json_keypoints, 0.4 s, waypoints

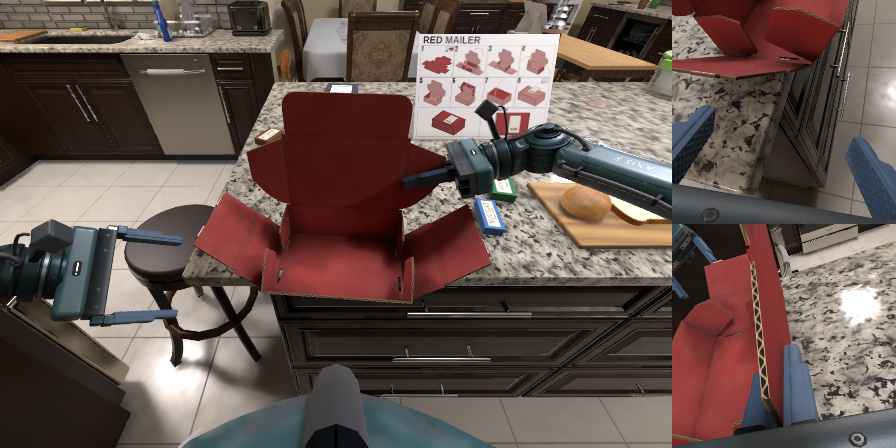R 536 -131 1057, 7 94 -33, 100 -9 -3, 2. L 373 251 995, 38 -73 -57, -89 -12 -44, 100. Base. Head 0 43. Camera 111 0 1347, 73 0 -68, 0 -100 0
{"right": {"points": [527.7, -243.6, 1096.9, 525.0, -129.8, 1057.2, 547.3, -131.7, 1056.5]}, "left": {"points": [327.1, 338.6, 1063.4, 319.4, 243.6, 968.9, 426.3, 258.4, 1021.5]}, "base": [0.0, 0.0, 0.000], "head": [0.000, 0.751]}

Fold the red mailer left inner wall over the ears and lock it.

{"right": {"points": [528.0, -243.1, 1091.3, 526.1, -129.8, 1050.6, 546.0, -131.5, 1049.8]}, "left": {"points": [339.4, 292.6, 1034.9, 331.3, 198.1, 940.0, 438.3, 212.5, 992.5]}, "base": [-0.1, 0.1, 0.000]}
